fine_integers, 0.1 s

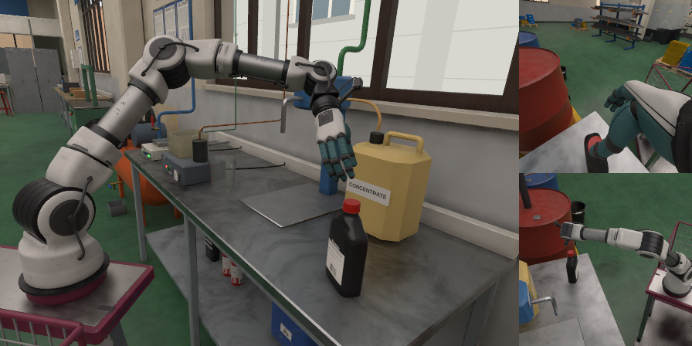R 440 -713 312, -6 -45 -89, -98 21 -3, 75, tips 15 2 124, 21 92 125, 4 92 125, -12 92 122. Camera -250 -627 508, 94 16 -31, 18 -98 3
44049,-71278,31199,17288,-21540,4528,7524,1471,153,12416,2071,9185,12496,356,9168,12536,-1214,9198,12193

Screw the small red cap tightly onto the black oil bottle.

43866,-70333,32997,16987,-19581,6029,7546,1474,133,12413,2071,9204,12494,357,9186,12537,-1212,9217,12192
